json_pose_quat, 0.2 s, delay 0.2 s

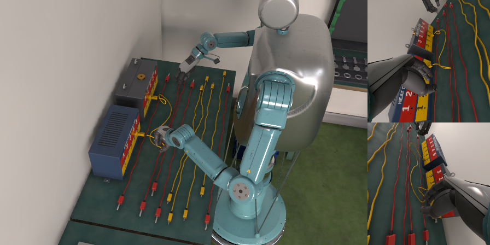R 413 -247 882, 26 -6 -96, 59 80 11, 19, tips 15 29 124, 24 64 125, 6 64 125. L 422 177 882, 31 8 -95, -55 83 -11, 19, tips 15 -30 124, 24 -64 125, 7 -64 125. Base. Camera 181 1093 2048, 11 -67 -73, -98 -19 3
{"right": {"position": [0.413, -0.247, 0.882], "rotation": [0.133, 0.319, 0.938, 0.014], "gripper": 0.019, "thumb": [0.015, 0.029, 0.124], "index": [0.024, 0.064, 0.125], "middle": [0.006, 0.064, 0.125]}, "left": {"position": [0.422, 0.177, 0.882], "rotation": [0.159, -0.292, 0.943, -0.009], "gripper": 0.019, "thumb": [0.015, -0.030, 0.124], "index": [0.024, -0.064, 0.125], "middle": [0.007, -0.064, 0.125]}, "base": [0.000, 0.000, 0.000]}

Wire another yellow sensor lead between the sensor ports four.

{"right": {"position": [0.375, -0.296, 0.878], "rotation": [0.124, 0.462, 0.878, 0.012], "thumb": [0.015, 0.030, 0.124]}, "left": {"position": [0.393, 0.236, 0.878], "rotation": [0.143, -0.428, 0.893, -0.008], "thumb": [0.015, -0.029, 0.125]}}
